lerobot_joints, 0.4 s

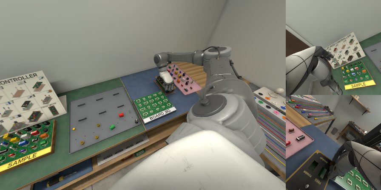R joints 42 78 -61 69 -81 104 9, 440 -559 60, 0 0 -100, -98 20 0, 6, tips 17 34 122, 19 66 124, 7 47 80, -11 44 71. L joints 52 73 -16 126 73 -100 54, 580 344 417, 0 0 -100, -100 0 0, 104, tips 9 10 133, 25 -112 135, 6 -113 135, -11 -113 131. Torso joints 819. Base. Head -39 48. Camera 116 -50 635, 51 -42 -75, -63 -77 0
{"right_j1.pos": 41.6, "right_j2.pos": 77.6, "right_j3.pos": -61.5, "right_j4.pos": 68.6, "right_j5.pos": -81.4, "right_j6.pos": 104.2, "right_j7.pos": 9.3, "right_grip.pos": 6, "right_thumb_x.pos": 16.9, "right_thumb_y.pos": 34.0, "right_thumb_z.pos": 122.4, "right_index_x.pos": 18.6, "right_index_y.pos": 66.3, "right_index_z.pos": 123.9, "right_middle_x.pos": 6.9, "right_middle_y.pos": 47.1, "right_middle_z.pos": 80.1, "right_ring_x.pos": -10.8, "right_ring_y.pos": 43.9, "right_ring_z.pos": 71.0, "left_j1.pos": 52.2, "left_j2.pos": 73.1, "left_j3.pos": -15.7, "left_j4.pos": 126.2, "left_j5.pos": 73.3, "left_j6.pos": -100.2, "left_j7.pos": 53.8, "left_grip.pos": 100, "left_thumb_x.pos": 8.8, "left_thumb_y.pos": 9.9, "left_thumb_z.pos": 133.1, "left_index_x.pos": 24.9, "left_index_y.pos": -112.5, "left_index_z.pos": 134.8, "left_middle_x.pos": 6.5, "left_middle_y.pos": -112.6, "left_middle_z.pos": 135.3, "left_ring_x.pos": -11.4, "left_ring_y.pos": -113.3, "left_ring_z.pos": 131.3, "t1.pos": 819.1, "forward.pos": 0.0, "left.pos": 0.0, "turn_left.pos": 0.0, "pan.pos": -39.3, "tilt.pos": 48.3}

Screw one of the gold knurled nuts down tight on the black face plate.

{"right_j1.pos": 34.2, "right_j2.pos": 78.9, "right_j3.pos": -56.0, "right_j4.pos": 63.1, "right_j5.pos": -64.7, "right_j6.pos": 97.7, "right_j7.pos": 32.0, "right_grip.pos": 0, "right_thumb_x.pos": 17.7, "right_thumb_y.pos": 44.8, "right_thumb_z.pos": 119.4, "right_index_x.pos": 19.4, "right_index_y.pos": 57.1, "right_index_z.pos": 120.1, "right_middle_x.pos": 6.9, "right_middle_y.pos": 47.0, "right_middle_z.pos": 76.1, "right_ring_x.pos": -10.8, "right_ring_y.pos": 43.9, "right_ring_z.pos": 68.0, "left_j1.pos": 52.2, "left_j2.pos": 73.2, "left_j3.pos": -15.7, "left_j4.pos": 126.3, "left_j5.pos": 73.4, "left_j6.pos": -100.2, "left_j7.pos": 53.8, "left_grip.pos": 100, "left_thumb_x.pos": 8.8, "left_thumb_y.pos": 9.9, "left_thumb_z.pos": 133.1, "left_index_x.pos": 24.9, "left_index_y.pos": -112.5, "left_index_z.pos": 134.8, "left_middle_x.pos": 6.5, "left_middle_y.pos": -112.6, "left_middle_z.pos": 135.3, "left_ring_x.pos": -11.4, "left_ring_y.pos": -113.3, "left_ring_z.pos": 131.3, "t1.pos": 819.1, "forward.pos": 0.0, "left.pos": 0.0, "turn_left.pos": 0.0, "pan.pos": -39.2, "tilt.pos": 48.3}
